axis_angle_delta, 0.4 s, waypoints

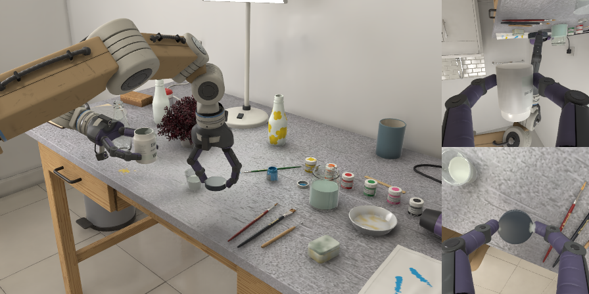R 572 -261 76, 13 6 -99, 41 -91 0, 42, tips 0 -30 146, 0 29 146. L 474 -134 139, 26 -94 -21, 96 26 0, 40, tips 0 28 145, 0 -29 146. Camera -81 -949 589, 63 65 -42, 71 -70 -1

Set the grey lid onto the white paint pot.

right position: -3.3 4.1 11.9; rotation: 0.00 0.02 1.00 16.7; gripper: 2.9; thumb: 0.0 1.1 -0.3; index: 0.0 -1.6 -0.4
left position: 0.0 0.0 0.0; gripper: 2.6; thumb: 0.0 -2.7 -1.0; index: 0.0 3.8 -1.7
